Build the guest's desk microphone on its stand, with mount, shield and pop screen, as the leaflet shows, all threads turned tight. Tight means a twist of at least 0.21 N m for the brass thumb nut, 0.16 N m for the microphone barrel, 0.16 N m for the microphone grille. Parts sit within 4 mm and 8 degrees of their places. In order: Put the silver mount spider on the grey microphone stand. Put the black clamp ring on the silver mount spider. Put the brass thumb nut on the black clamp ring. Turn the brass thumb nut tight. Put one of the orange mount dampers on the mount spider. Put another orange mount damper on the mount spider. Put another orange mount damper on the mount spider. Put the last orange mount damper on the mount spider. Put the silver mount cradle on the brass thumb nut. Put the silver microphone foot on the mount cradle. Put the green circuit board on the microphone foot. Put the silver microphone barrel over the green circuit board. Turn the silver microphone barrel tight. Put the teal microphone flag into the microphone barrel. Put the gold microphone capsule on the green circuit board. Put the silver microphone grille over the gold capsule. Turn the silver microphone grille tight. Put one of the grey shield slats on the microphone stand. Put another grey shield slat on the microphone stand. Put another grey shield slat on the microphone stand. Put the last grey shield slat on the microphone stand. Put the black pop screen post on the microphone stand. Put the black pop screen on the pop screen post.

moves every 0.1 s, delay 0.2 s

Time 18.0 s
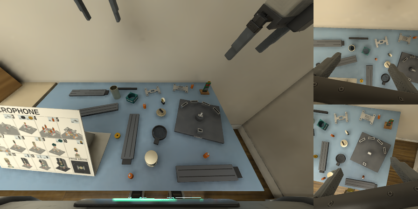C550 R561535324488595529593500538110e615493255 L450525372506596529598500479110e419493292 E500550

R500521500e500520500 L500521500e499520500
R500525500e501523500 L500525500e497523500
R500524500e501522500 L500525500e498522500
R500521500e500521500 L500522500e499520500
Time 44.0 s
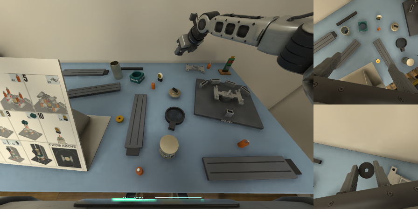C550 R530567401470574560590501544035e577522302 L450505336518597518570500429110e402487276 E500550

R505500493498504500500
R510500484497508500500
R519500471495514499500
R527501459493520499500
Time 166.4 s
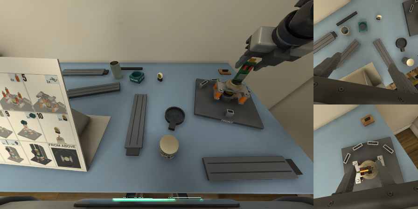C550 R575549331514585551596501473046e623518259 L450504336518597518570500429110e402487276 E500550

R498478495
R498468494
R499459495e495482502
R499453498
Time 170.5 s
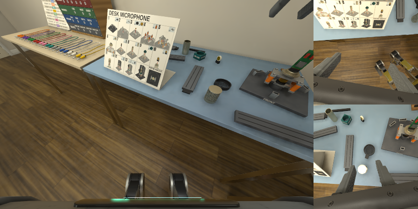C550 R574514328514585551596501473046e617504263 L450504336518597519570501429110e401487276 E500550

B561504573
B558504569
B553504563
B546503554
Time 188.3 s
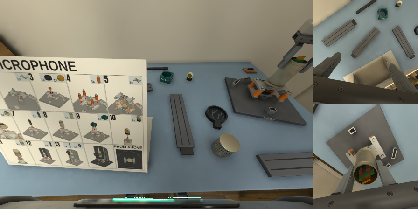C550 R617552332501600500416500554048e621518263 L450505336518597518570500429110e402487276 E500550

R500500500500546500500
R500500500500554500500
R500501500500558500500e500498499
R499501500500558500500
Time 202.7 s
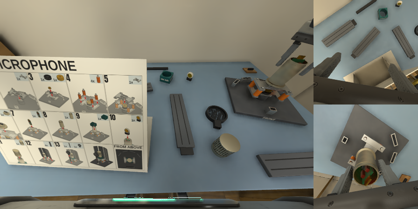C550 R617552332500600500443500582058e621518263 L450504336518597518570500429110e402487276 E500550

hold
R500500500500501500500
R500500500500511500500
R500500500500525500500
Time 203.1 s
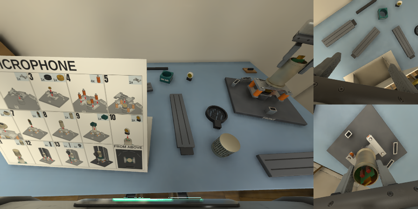C550 R617552332500600500428500569049e621518263 L450504336518597519570500429110e402487276 E500550

R500500500500540500500
R500500500500552500500e500497499
R500500500500557500500
R500500500500558499500
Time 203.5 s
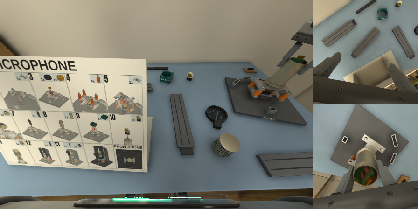C550 R616552332500600500456500590049e621519263 L450504336518597518570500429110e402487276 E500550

R500500500500559500500
R500500500500559500500
R500500500500559500500e500498499
R500500500500559500500
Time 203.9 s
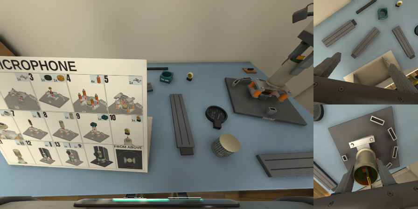C550 R616553332500600500541500591049e621518263 L450505336518597518570500429110e402487276 E500550

R500500500500559500500
R500500500499559500500e499498500
R500500500500559500500
R500500499500559500500
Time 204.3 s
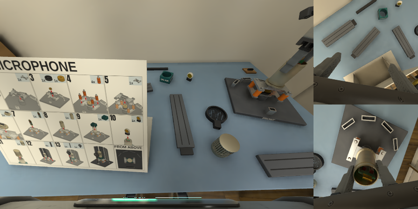C550 R617553332500600500597500526049e621519263 L450505336518597518570500429110e402487276 E500550

R500501499500559500500
R499501500500559501500e500498499
R499501500500558501500
R499501500500558500500
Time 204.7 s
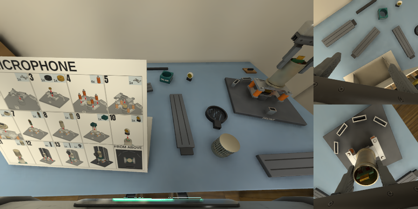C550 R617553332500600500581500441049e621518263 L450505336518597518570500429110e402487276 E500550

R499501500500550500500
R500501500500538501500
R500501500500523501500
hold
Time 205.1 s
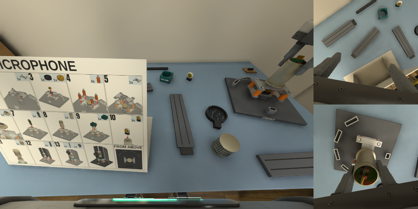C550 R617553332500600500511500401049e621518263 L450504336518597518570500429110e402487276 E500550

hold
R499500500500500500510
hold
hold
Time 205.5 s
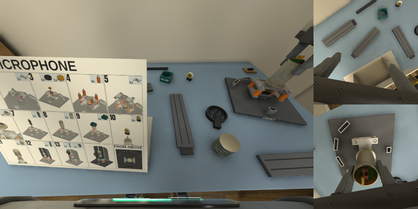C550 R617553332500600500491500400049e621518263 L450504336518597518570500429110e402487276 E500550

hold
hold
hold
R501500500500499500500
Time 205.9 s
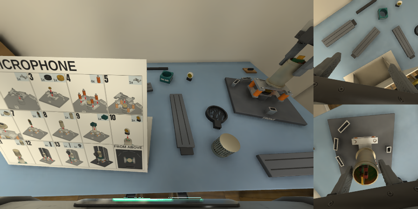C550 R616553332500600500491500400059e621518263 L450504336518597518570500429110e402487276 E500550

R501500500500489500500
R500500500500476500500e500497499
R500500500500461500500
R500500500500448500500
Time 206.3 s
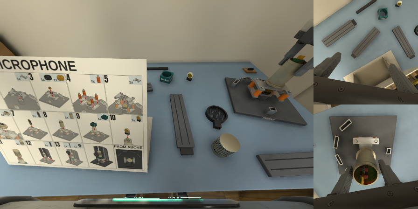C550 R617553332500600500503500400059e621518263 L450504336518597518570500429110e402487276 E500550

R500501500499442500500
R500500500500441500500
R500500500500442500500e500499499
R500500500500442500500
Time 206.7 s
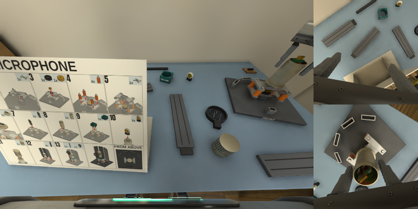C550 R616553332500600500572500431059e621518263 L450505336518597518570500429110e402487276 E500550

R500500500500441500500
R500500500499441500500
R500500500499441500500e499498500
R500500500500441500500
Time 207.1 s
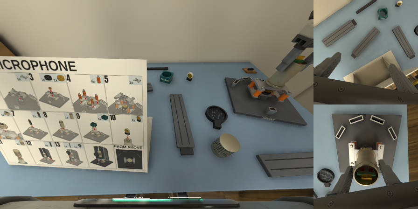C550 R617553332500600500599500512059e621518263 L450505336518597518570500429110e402487276 E500550

R500500500500441500500
R500500500500442500500
R500500500500442500500e500498500
R500500500500441500500
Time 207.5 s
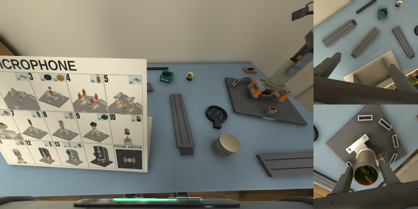C550 R616553332500600499554500584059e621518263 L450504336518597518570500429110e402487276 E500550

R500500500500441500500
R500500500500442500500
R500500500500450500500
R500500500500462500486
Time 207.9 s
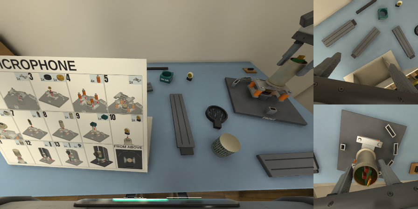C550 R616553332501600500469500595059e621518263 L450504336518597518570500429110e402487276 E500550

R500500500500478500500e500496500
R500500500500491500500
hold
R500500500500501500500
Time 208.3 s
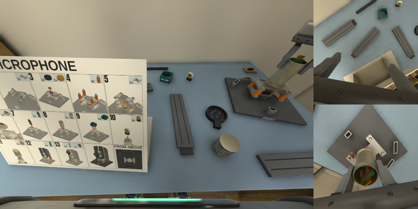C550 R616553332501600500428500570048e621518263 L450504336518597518570500429110e402487276 E500550

R500500500500511500500
R500500500500523500500
R500500500500537500500
R500500500500548500500
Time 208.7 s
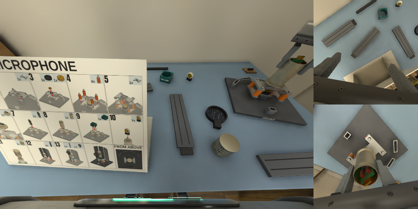C550 R616553332501600500436500577049e621518263 L450505336518597518570500429110e402487276 E500550

R500500500500553500500
R500500500500554500500e500499499
R500500500500554500500
R500500500500554500500
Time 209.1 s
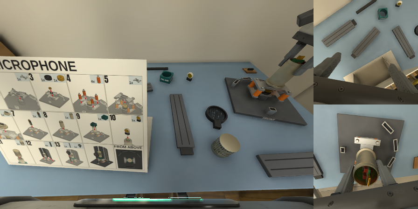C550 R616553332501600500502500600049e621519263 L450505336518597518570500429110e402487276 E500550

R500500500500555500500e500499499
R500500500500555500500
R500500500500554500500
R500500500500554500500
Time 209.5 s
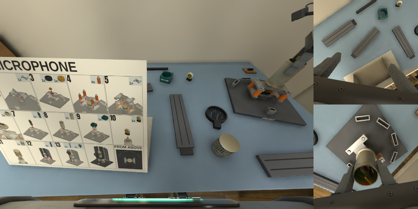C550 R616553332500600500575500566049e621519263 L450505336518597518570500429110e402487276 E500550

R500500500500555500500e500498498
R500500500500555500500
R500500500500554500500
R500500500500553500500
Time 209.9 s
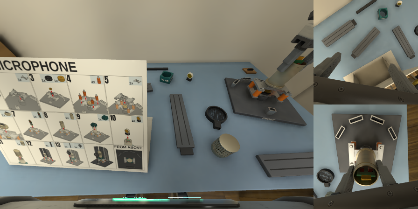C550 R617553332500600500600500490049e621518263 L450505336518597518570500429110e402487276 E500550

R500500499500546500500e500497498
R500500500500537500500
R499501500500528500500
R499501500500521500500
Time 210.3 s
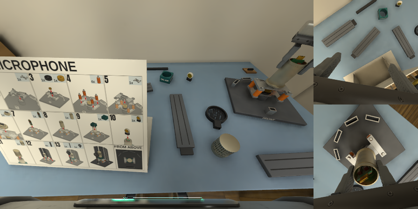C550 R617553332500600500568500427048e621518263 L450505336518597518570500429110e402487276 E500550

R500501500500517501500
R500501500500516501500
R500501500500514500500
R500500500500500500500
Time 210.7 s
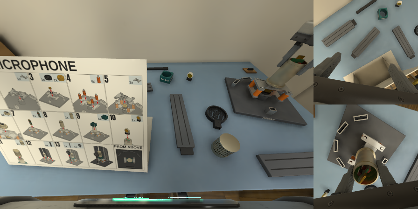C550 R617553332499600500544500410049e621517263 L450504336518597519570500429110e402487276 E500550

hold
hold
hold
hold
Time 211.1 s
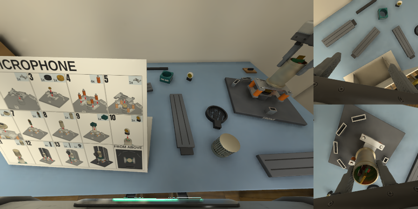C550 R617553332499600500541500409049e621518263 L450504336518597518570500429110e402487276 E500550

R500500500500501500500
R500500500500506500500
R500500500500511500500
R500500500500514500500
R500500500500516500500
R500500500500515500500
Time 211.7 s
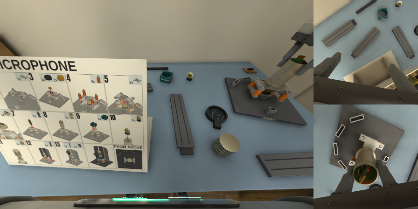C550 R616553332499600500534500406049e621518263 L450504336518597518570500429110e402487276 E500550

R500500500500513500500
R500500500500512500500
R500500500500511500500
hold
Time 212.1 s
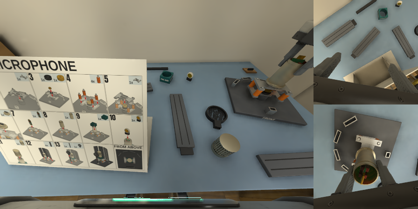C550 R616553332499600500514500401048e621518263 L450504336518597518570500429110e402487276 E500550

R501501500500503500500
hold
hold
R501501500500507500500
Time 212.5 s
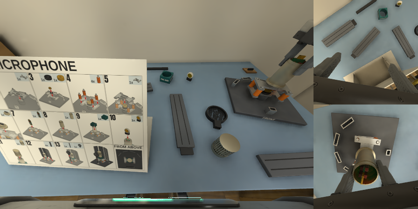C550 R616553332499600500505500400049e621518263 L450504336518597518570500429110e402487276 E500550

R500501500500513500500
R500501500500514500500
R500501500499511500500
hold
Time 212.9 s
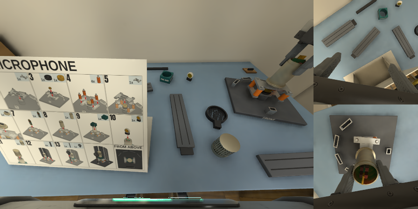C550 R616553332499600500497500400049e621518263 L450504336518597518570500429110e402487276 E500550

hold
R501501500500507500500
R501501500500513500500
R500501500500513499500
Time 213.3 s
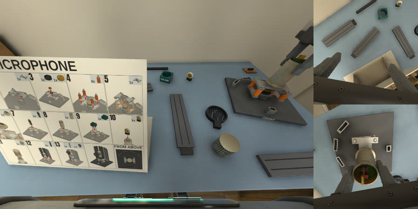C550 R616553332499600500488500401049e621518263 L450504336518597518570500429110e402487276 E500550

R500501500500510499500e500496499
R500500500500506500500
hold
hold
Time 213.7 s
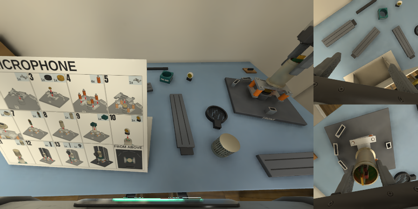C550 R616553332500600500472500404048e621518263 L450504336518597518570500429110e402487276 E500550

R500501500500497500500
R500501500500492500500
R500500500500489500500
R500499500500490500515
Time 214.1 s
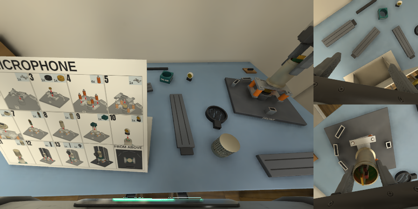C550 R616553332500600500472500404048e621517263 L450505336518597518570500429110e402487276 E500550

R500499500500494500500
hold
hold
R500499500
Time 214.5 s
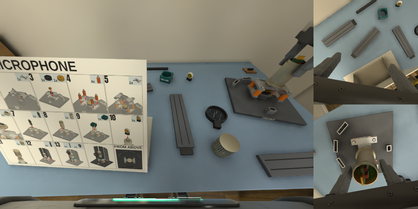C550 R617553332500600500485500401063e621518263 L450505336518597518570500429110e402487276 E500550

R500495500
R500490500
R499483500500499500500
R496476501500498500500
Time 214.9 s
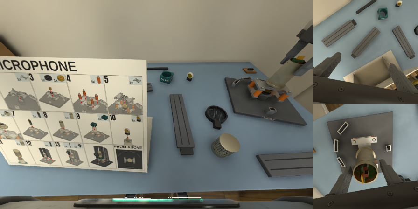C550 R617552332500600500485500401063e621517263 L450505336518597518570500429110e402487276 E500550

R486475505500496500500
R475479509501492499500
R463484514502487499500
R454487517502483499500e485488518
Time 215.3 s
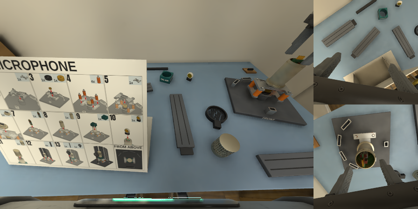C550 R612542334500600501490501400063e619514266 L450505336518597518570500429110e402487276 E500550

R449491518502482498500e482487520
R448494518503482498519
R450503518502483498500
R452513518502483498500
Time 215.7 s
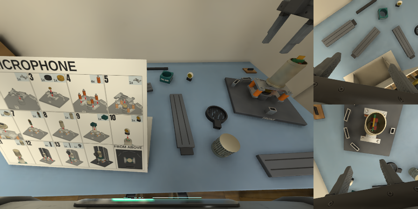C550 R592537341502600504515504401063e613509274 L450504336518597518570500429110e402487276 E500550

R453521518502483498500
R453525517502484498500e481503519
R453526517502484498500
R454526517502484498500
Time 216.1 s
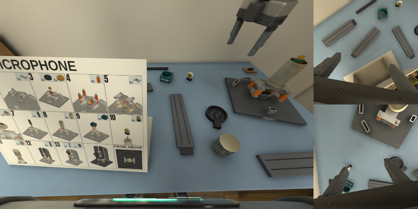C550 R571543349504600508540505409082e604509283 L450504336518597518570500429110e402487276 E500550

R454527517502484497500
R453527517502484497500
R453526517502483497500
R453524517502483497500e463506519
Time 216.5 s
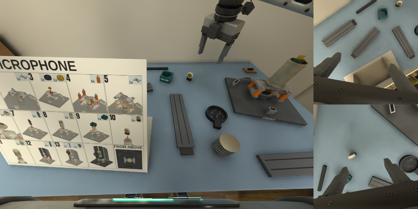C550 R550555356506599511561505421082e593511293 L450504336518597518570500429110e402487276 E500550

R452523517502484497500e460507517
R452522517502484497500e456509516
R454522517501484496500e454512512
R458520515501485496500e454511509
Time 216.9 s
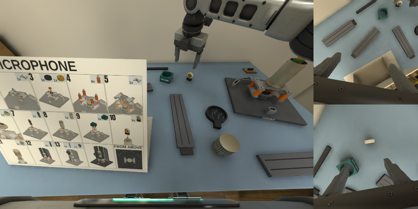C550 R529565364507599515579503439082e577515301 L450504336518597519570500429110e402487276 E500550

R468515512502489498500
R480509508501493499500
R491504504
R497501501501499500500
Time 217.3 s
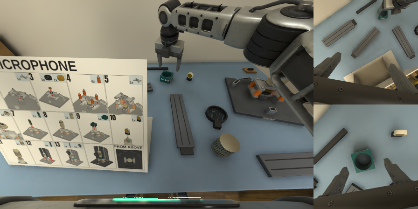C550 R513573369509598518590500456082e558520306 L450505336518597518570500429110e402487276 E500550

hold
R501499500
hold
hold
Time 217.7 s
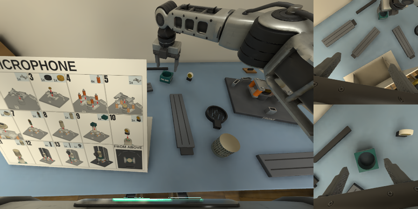C550 R512574370508598519591500458082e555521306 L450504336518597518570500429110e402487276 E500550

R501505501
R501510501500499500500
R502517502
R502521502500499500500
R501521502
